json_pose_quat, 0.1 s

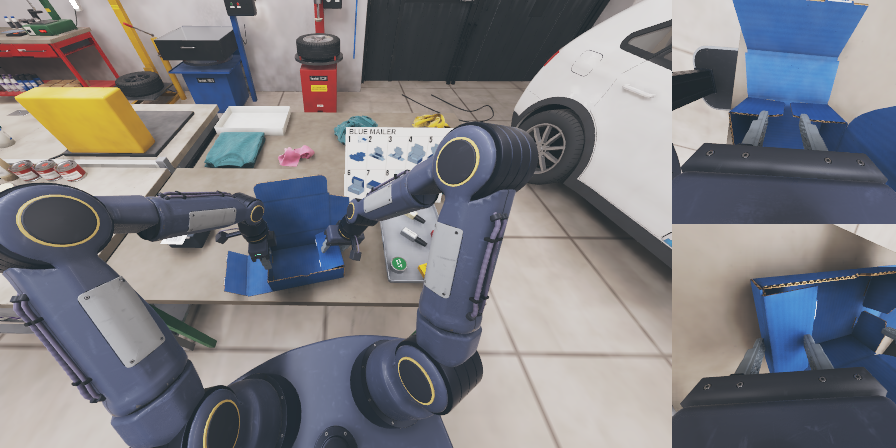R 447 -102 951, 18 33 -93, -3 94 33, 56. L 450 112 963, -4 0 -100, 100 -2 -4, 45. Base. Camera 44 -18 1588, 61 -14 -78, -23 -97 0
{"right": {"position": [0.447, -0.102, 0.951], "rotation": [0.093, 0.000, 0.982, 0.167], "gripper": 0.056}, "left": {"position": [0.450, 0.112, 0.963], "rotation": [0.014, -0.714, -0.700, 0.016], "gripper": 0.045}, "base": [0.000, 0.000, 0.000]}

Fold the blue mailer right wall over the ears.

{"right": {"position": [0.445, -0.100, 0.936], "rotation": [0.157, 0.002, 0.985, 0.070], "gripper": 0.052}, "left": {"position": [0.450, 0.114, 0.953], "rotation": [0.016, -0.714, -0.700, 0.019], "gripper": 0.048}}
